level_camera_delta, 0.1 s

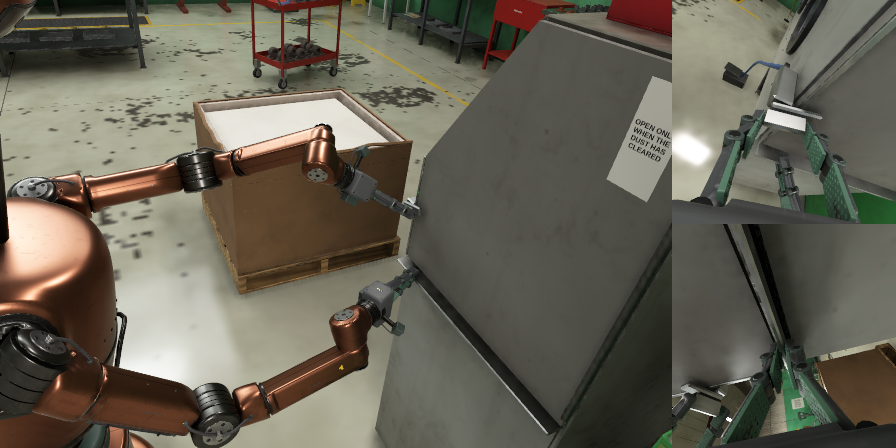R 257 835 974, 66 0 75, 0 100 0, 7. L 210 669 1045, 81 55 20, 41 -27 -87, 59. Camera 1697, 4 57 82, 100 -7 0

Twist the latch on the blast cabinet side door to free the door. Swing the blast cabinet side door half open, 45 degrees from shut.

R502500501500500500493 L499499502478500491491
